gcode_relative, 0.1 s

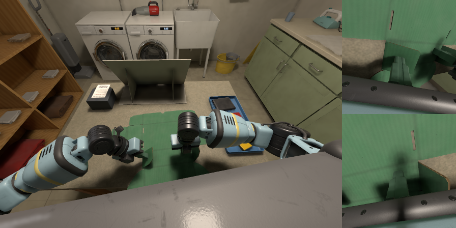R 368 -109 15, 0 1 -100, -5 -100 -1, 0. L 363 61 39, -3 -52 -85, -4 -85 52, 0. Base. Head -10 52. Camera 150 -14 575, 61 -11 -78, -18 -98 0

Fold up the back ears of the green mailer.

T1 G91 G1 X0.0 Y0.0 Z0.0 A0.0 B0.0 C0.0 S0.1
T2 G91 G1 X-0.3 Y-3.6 Z-5.3 A-0.3 B0.3 C0.0 S0.3
